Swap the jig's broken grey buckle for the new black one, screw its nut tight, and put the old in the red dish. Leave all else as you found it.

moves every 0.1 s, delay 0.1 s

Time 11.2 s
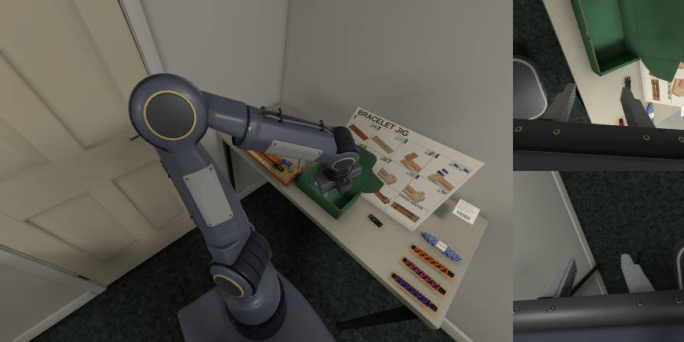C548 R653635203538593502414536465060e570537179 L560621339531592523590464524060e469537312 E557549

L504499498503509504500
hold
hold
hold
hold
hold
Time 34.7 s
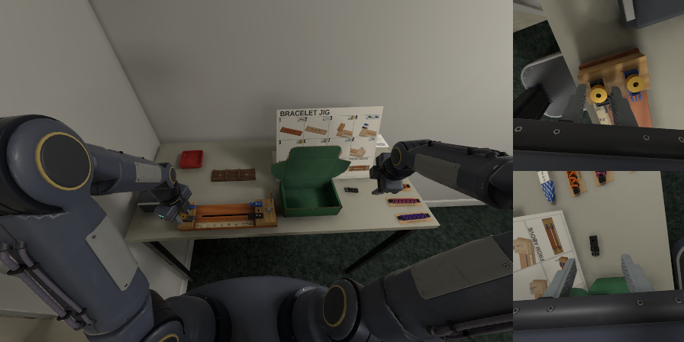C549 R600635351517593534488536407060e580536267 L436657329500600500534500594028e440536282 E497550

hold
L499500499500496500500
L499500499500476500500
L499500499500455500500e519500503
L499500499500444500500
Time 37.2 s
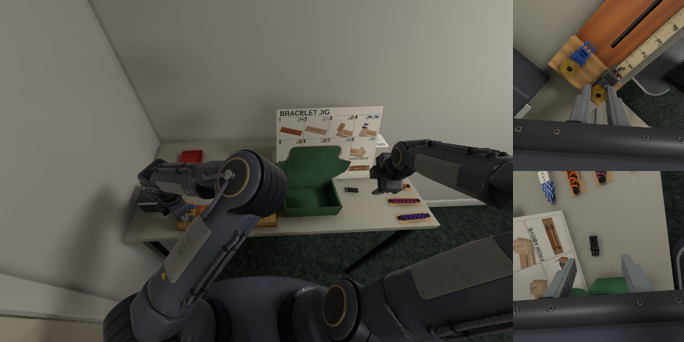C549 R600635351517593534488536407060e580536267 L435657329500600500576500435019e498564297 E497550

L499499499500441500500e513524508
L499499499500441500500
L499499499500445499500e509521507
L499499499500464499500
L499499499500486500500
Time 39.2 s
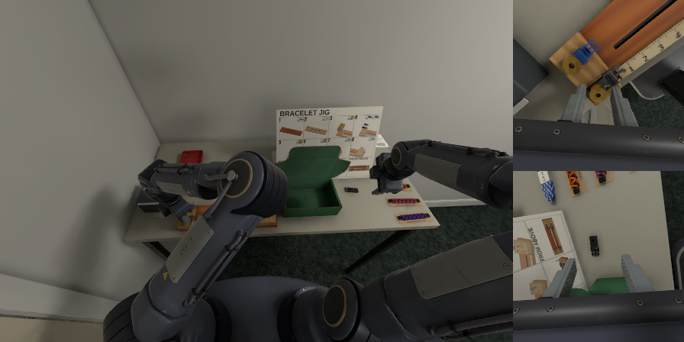C549 R600635351517593534488536407060e580536267 L435657329500600500568500427032e498564297 E497550

L500500499500559500500e480477493
L500500499500558500500
L499500499500558500500e477479493
L499499499500558500500
L499499499500558500500
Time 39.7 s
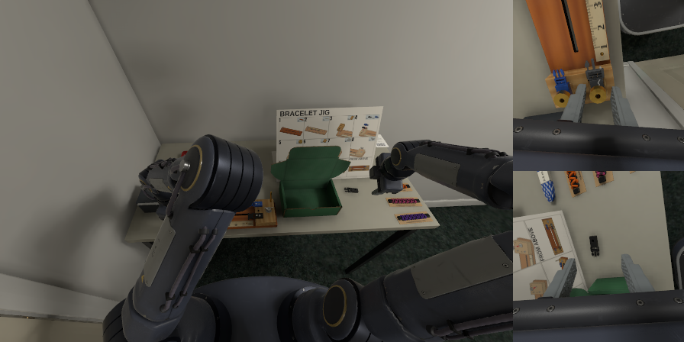C549 R600635351517593534488536407060e580536267 L435657329500600500468500405032e487552293 E497550

L499499499500557500500e471482492
L499500499500559500500
L499500499500559500500e470485493
L499500499500557500500
L499499499500557500500e470489494
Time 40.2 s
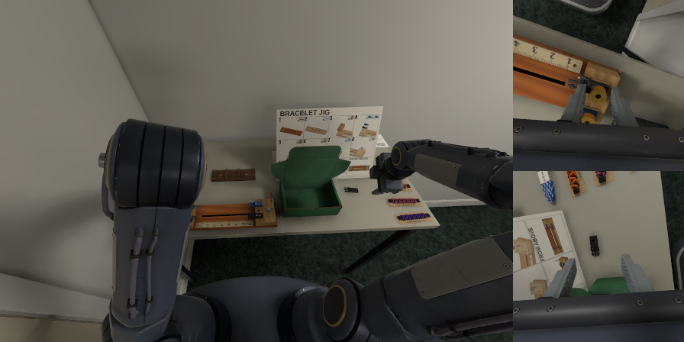C549 R600635351517593534488536407060e580536267 L435657329500600500402500480032e471542288 E497550

L500499499500559500500
L500500499500558500500e471492494
L499500499500557500500
L499500499500558500500e473495495
L499499500501558500500
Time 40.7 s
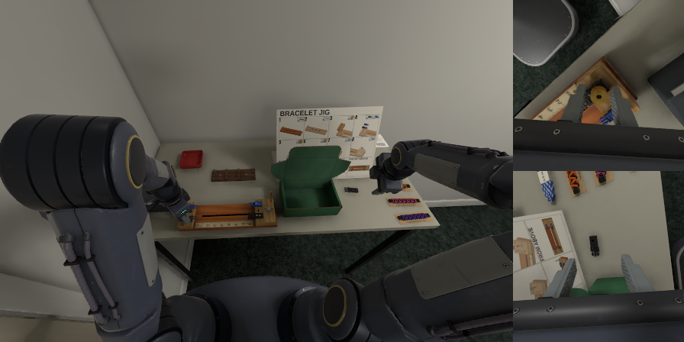C549 R600635351517593534488536407060e580536267 L435657329500600500435500576032e455537285 E497550

L500499499500557500500
L500499499500558500500e477499497
L500500499500555500500
L500500499500535500500
hold
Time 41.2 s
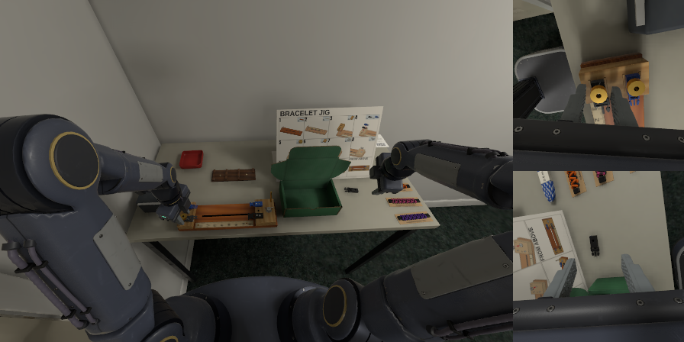C549 R600635351517593534488536407060e580536267 L436657329500600500529500596032e442536282 E497550

hold
L499499499
L499499499500500500468
hold
hold
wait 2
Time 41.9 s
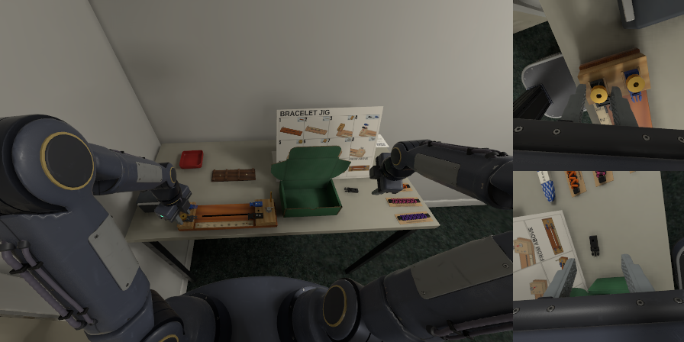C549 R600635351517593534488536407060e580536267 L435657329500600500534500594032e441536282 E497550

hold
L500500499500496500500
L500500499500476500500
L500500499500455500500e519500503
L500500499500444500500
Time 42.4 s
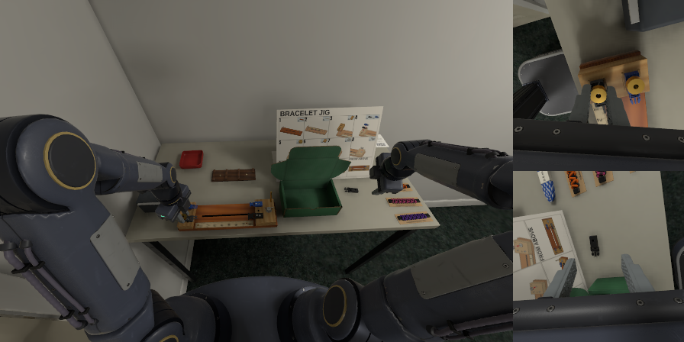C549 R600635351517593534488536407060e580536267 L436657329500600500520500598019e442536282 E497550

L500500499500441500500e527502505
L500500499500441500500
L500500499500443500500e529505506
L499500499500442500500
L499500499500442500500e531508507
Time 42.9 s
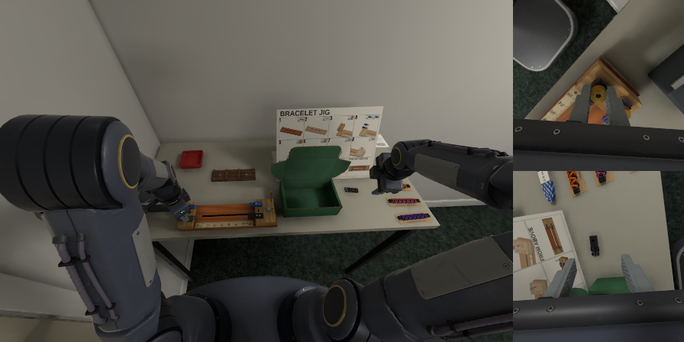C549 R600635351517593534488536407060e580536267 L436657329500600500426500567019e455537285 E497550

L499500499500443500500
L499500499500441500500
L499500499500443500500e533514508
L499500499500442500500
L499500499500442500500
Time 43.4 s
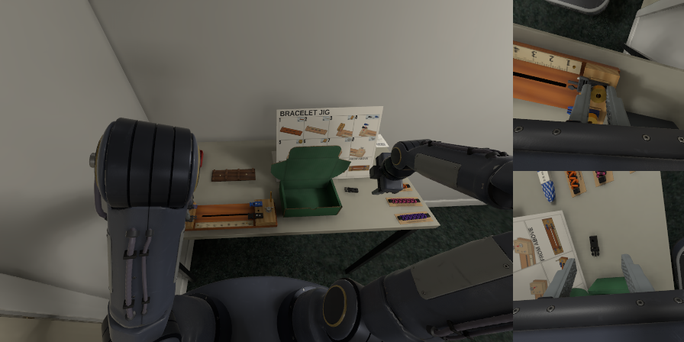C549 R600635351517593534488536407060e580536267 L435657329500600500405501468019e471542288 E497550

L499500499500441500500e532520510
L499500499500443500500
L499500499500442500500
L499500499500442500500e526523509
L499500499500443500500
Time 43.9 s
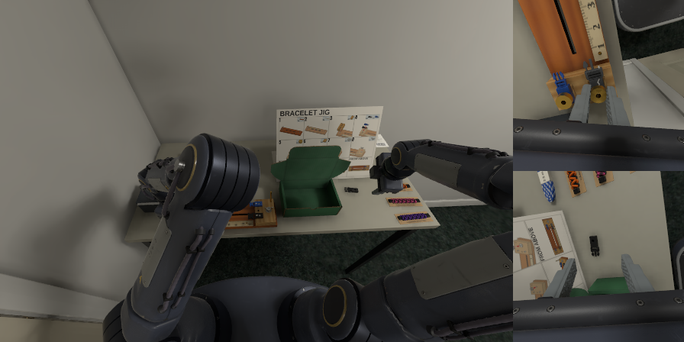C549 R600635351517593534488536407060e580536267 L435657329500600500481500402019e487552293 E497550

L499500499500442500500e523525509
L499500499500442500500
L499500499500441500500e519525508
L499500499500442500500
L499500499500443500500e514524508
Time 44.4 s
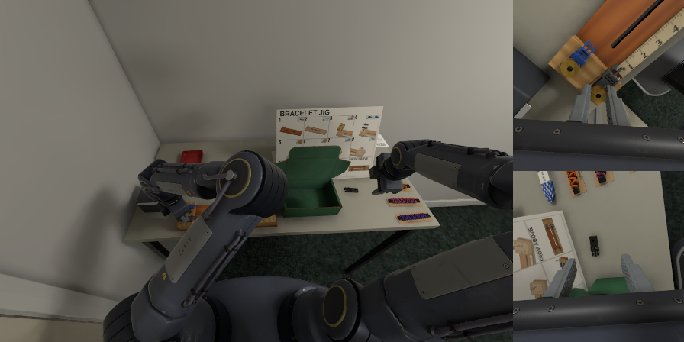C549 R600635351517593534488536407060e580536267 L435657329500600500576500435019e498565297 E497550

L499500498500441500500
L499499498500441499500e511523507
L499499498500445499500
L499500499500465500500
L499500499500486500500
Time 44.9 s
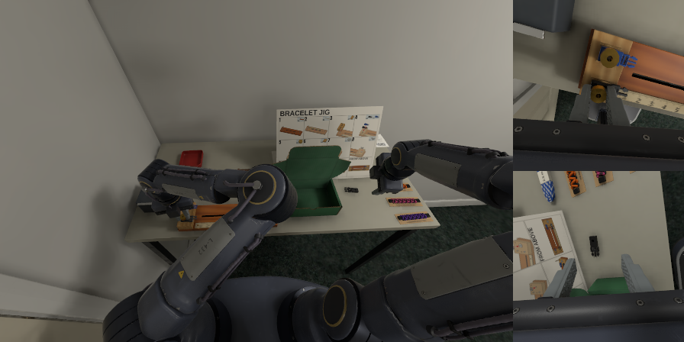C549 R600635351517593534488536407060e580536266 L435657329500600500595500532019e504576300 E497550

hold
hold
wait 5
L499500499500500500513
hold
hold
